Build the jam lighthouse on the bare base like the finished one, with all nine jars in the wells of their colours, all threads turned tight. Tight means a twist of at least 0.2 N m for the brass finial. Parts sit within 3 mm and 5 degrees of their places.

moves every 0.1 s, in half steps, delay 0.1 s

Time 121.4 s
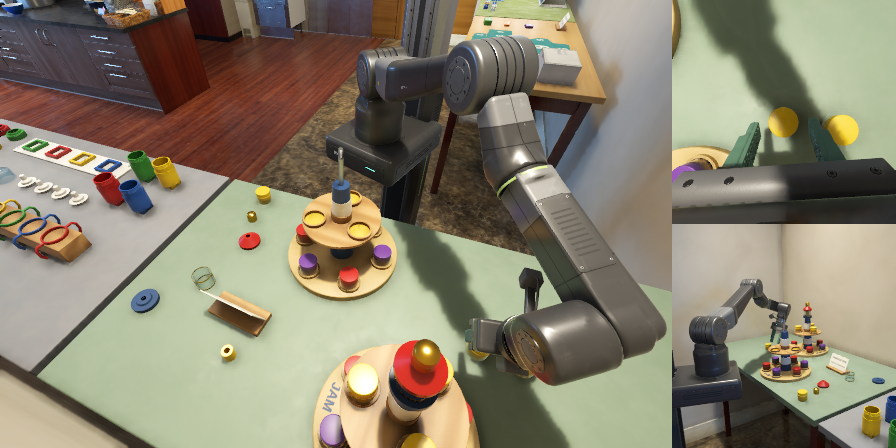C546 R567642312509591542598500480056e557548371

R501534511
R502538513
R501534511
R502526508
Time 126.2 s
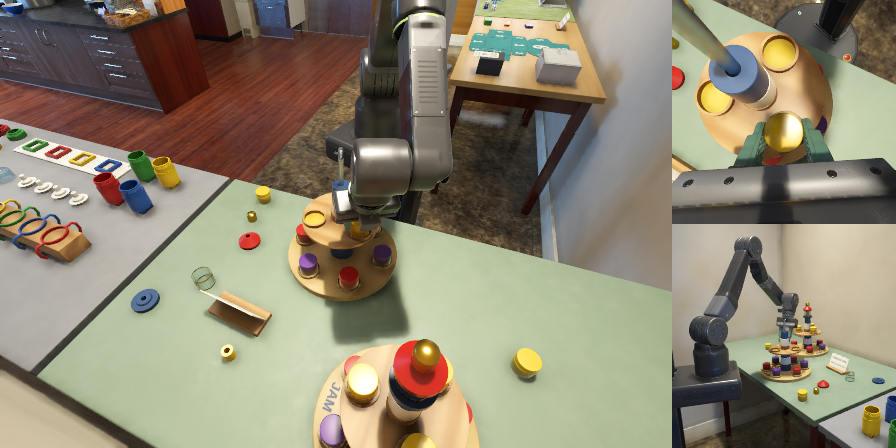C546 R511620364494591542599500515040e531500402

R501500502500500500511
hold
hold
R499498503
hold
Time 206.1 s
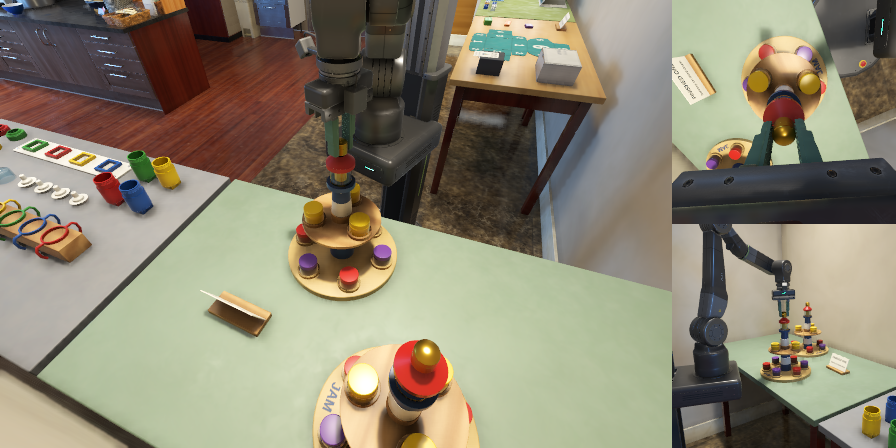C546 R502582375500600500584500554025e529477451

R503498501499612498500
R503498501500612500500
R503498501500612500500
R503498501499612498500
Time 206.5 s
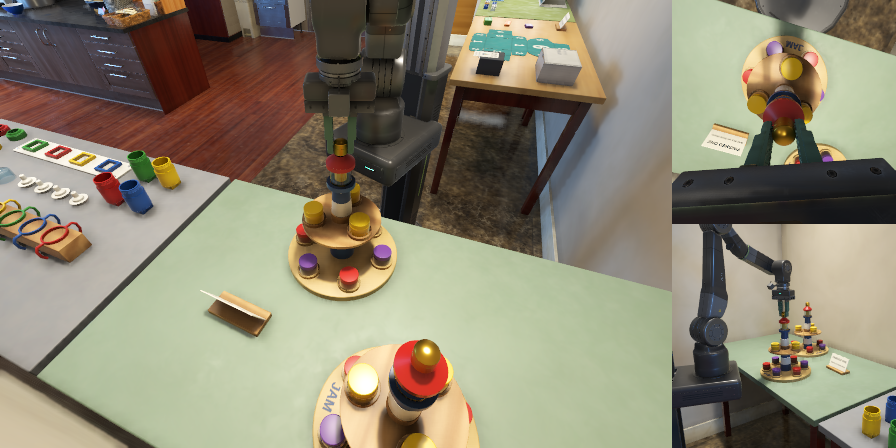C546 R502582375500600500597500475025e529477451

R503498501499612498500
R503498501500612500500
R503498501500612500500
R501498502500612500500
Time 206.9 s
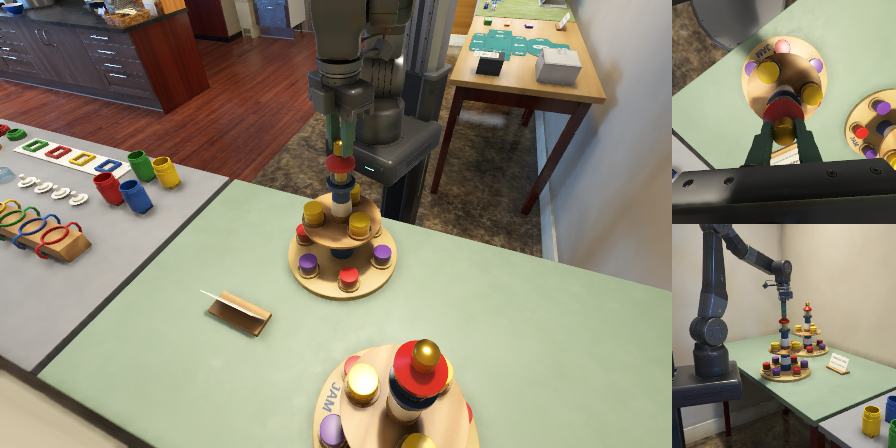C546 R502582375500600500547500412025e529477450

R501498502500612500500
R501498502500614500500
R501498502500614500500
R501498502500612500500
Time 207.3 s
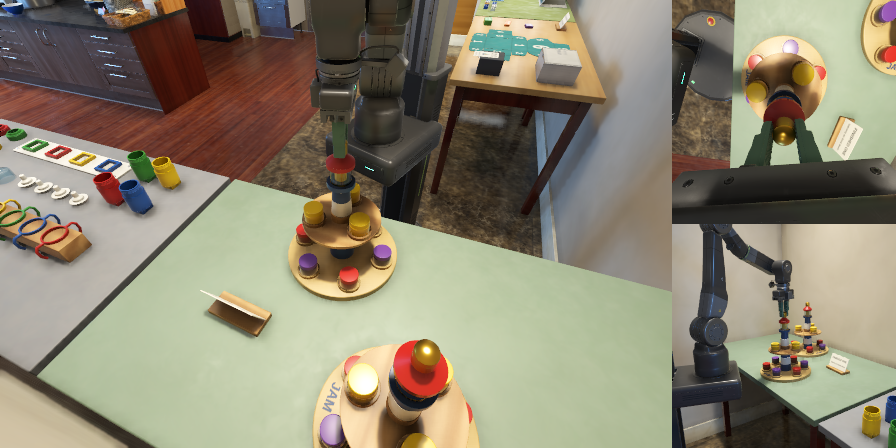C546 R502583375500600500456500410025e529477450

R501498502500612500500
R501498502500612500500
R501498502500612500500
R501498502500604500500
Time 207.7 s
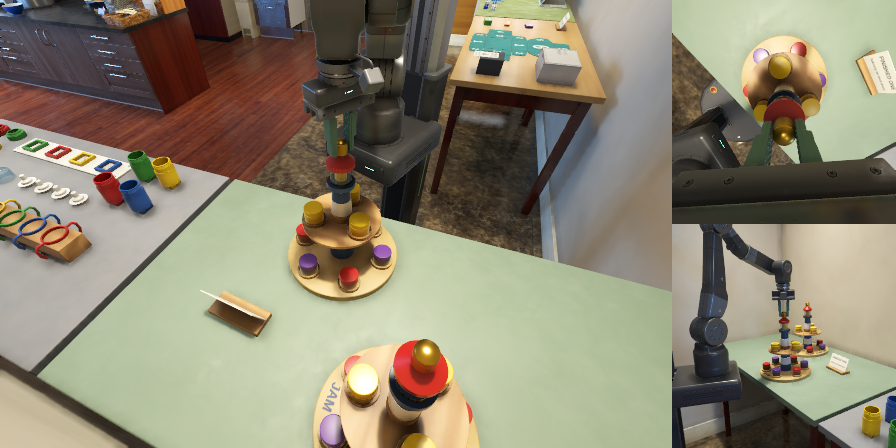C546 R502583375500600500408500462025e529477450

R501496502500566500500
R501496502500524500500
hold
hold
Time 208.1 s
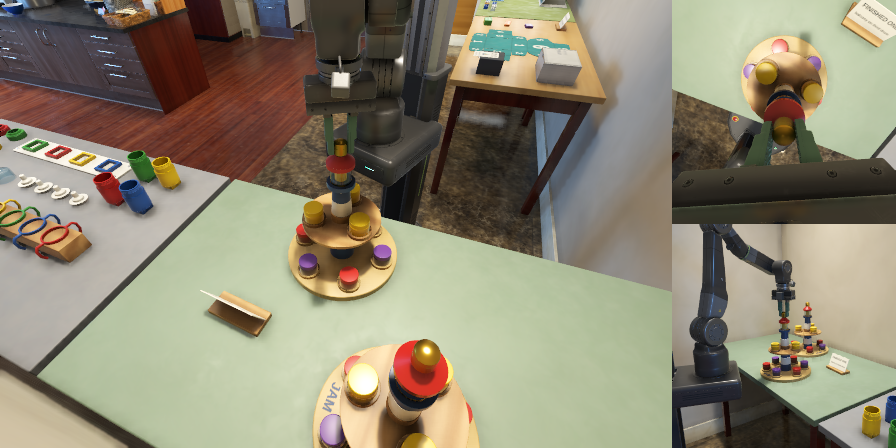C546 R502583375500600500400500490025e529477450

R501496502500500500510
hold
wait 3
R501500502
R501500502500476500500
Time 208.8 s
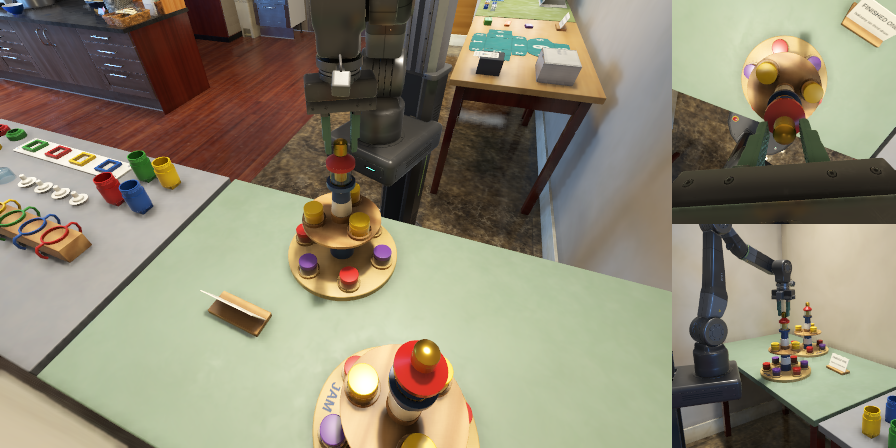C546 R503582375500600500401500490035e529477451

R501500502500432500500
R499500503500400500500
R499500503500388500500
R498500501500388500500
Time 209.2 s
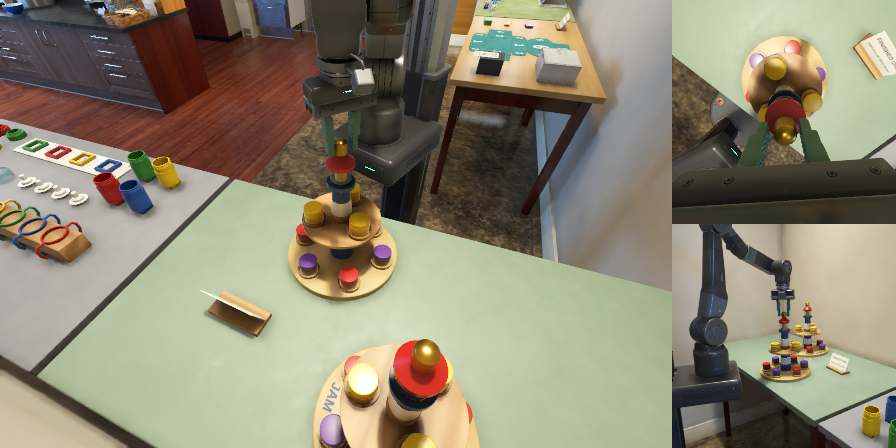C546 R503582375500600500419500441035e529477451

R500500500500388500500
R501498502500388500500
R501498502500388500500
R499498503500388500500
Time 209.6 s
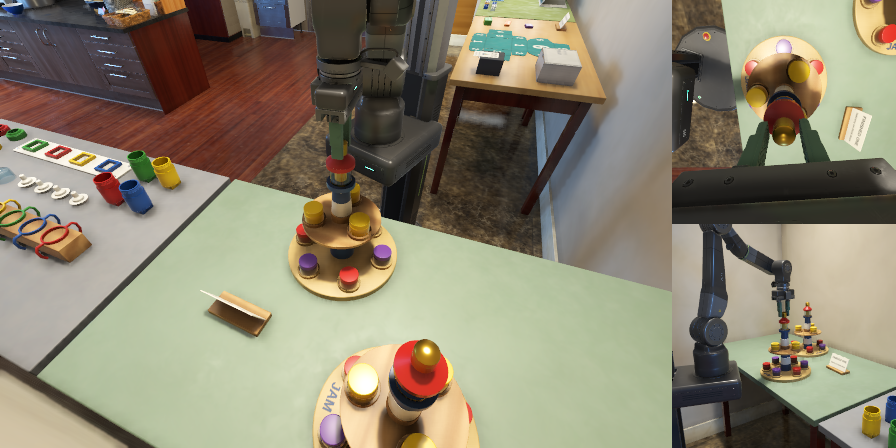C546 R503582375500600500500500400035e529477451

R498500501500388500500
R500500500500388500500
R501500502500388500500
R501498502500388500500
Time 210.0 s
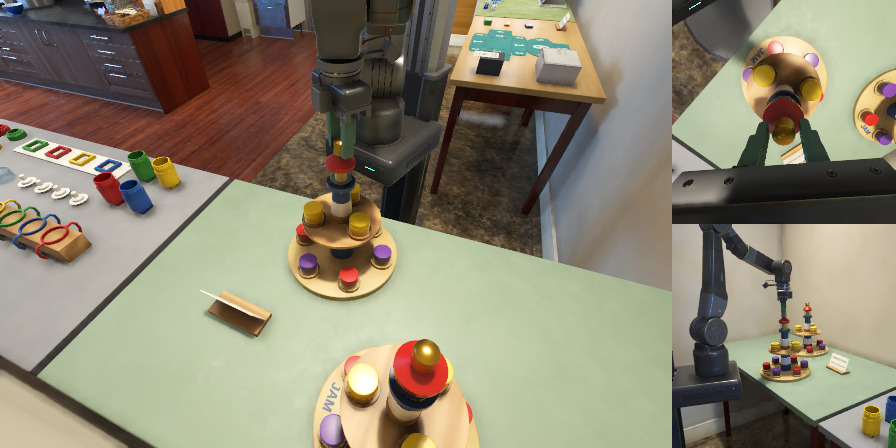C546 R503582375500600500574500432035e529477451

R499498503500388500500
R498500501500388500500
R499500503500388500500
R501500502500388500500
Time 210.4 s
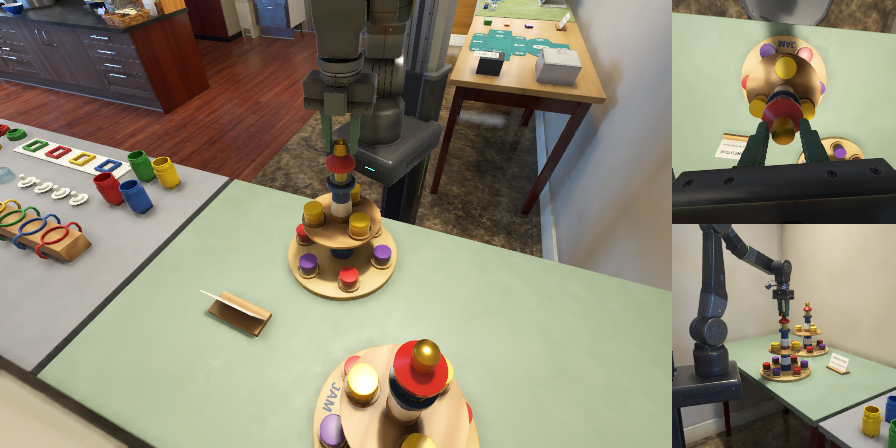C546 R503582375500600500600500498035e529477451

R501498502500388500500
R500498500500388500500
R498500501500388500500
R499500503500388500500
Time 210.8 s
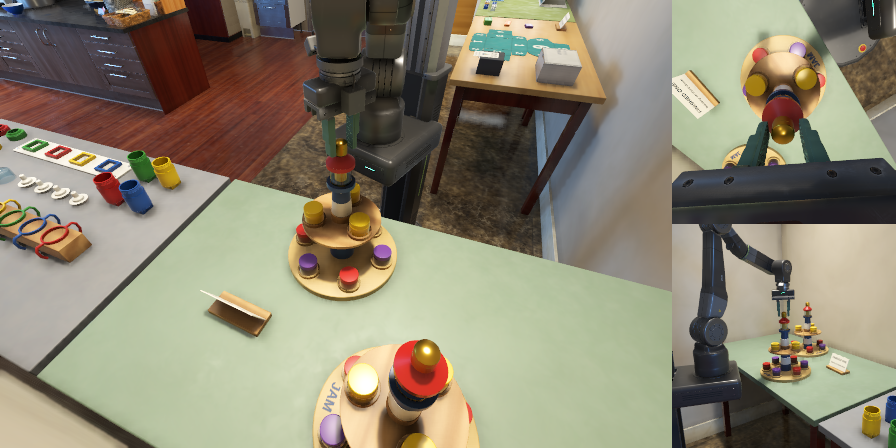C546 R503582375500600500561500579035e529477451

R501500502500388500500
R501498502500388500500
R500498500498388501500
R498498501498388501500
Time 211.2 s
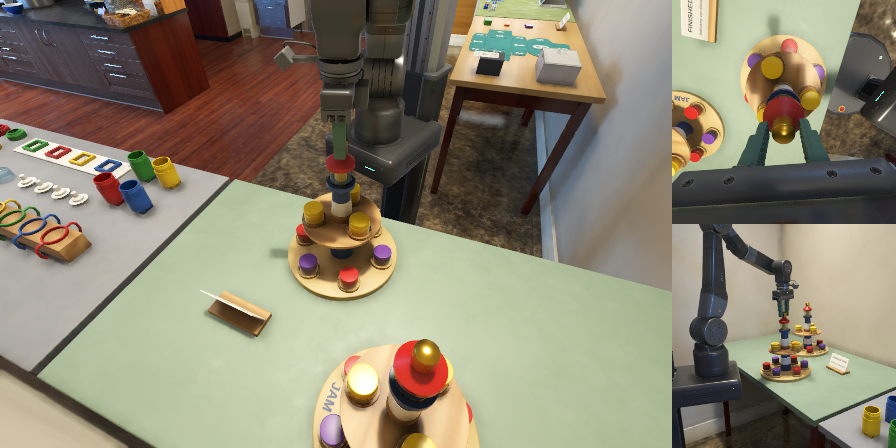C546 R503582375500600500493500600035e529477451

R499500503500388500500
R501500502500388500500
R500500500500388500500
R501498502500414500500
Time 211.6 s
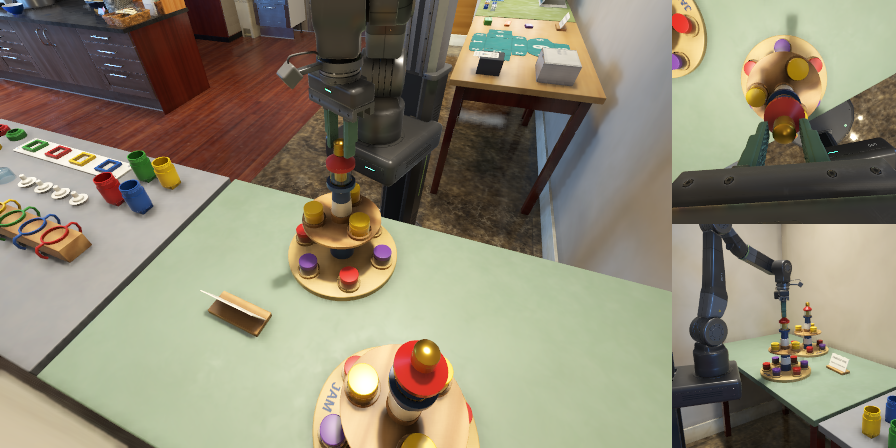C546 R503582375500600500416500554035e529477451

R499500503500458500500
hold
hold
R500498500500500500478
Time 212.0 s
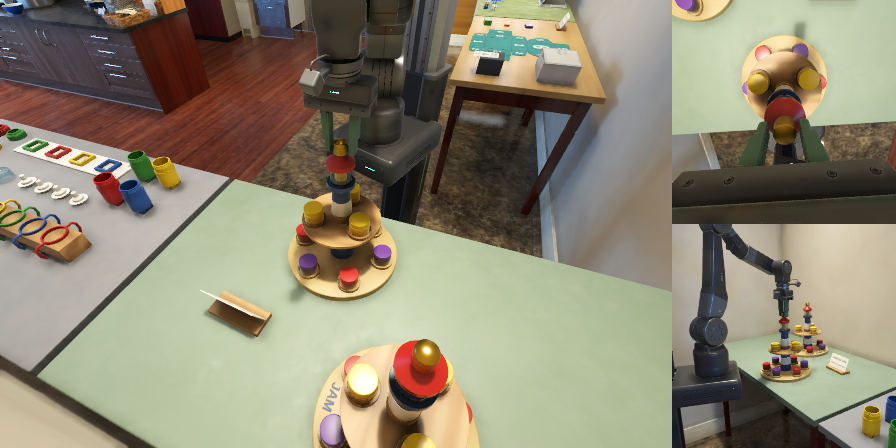C546 R503582375500600500407500537035e529477451

hold
hold
hold
hold
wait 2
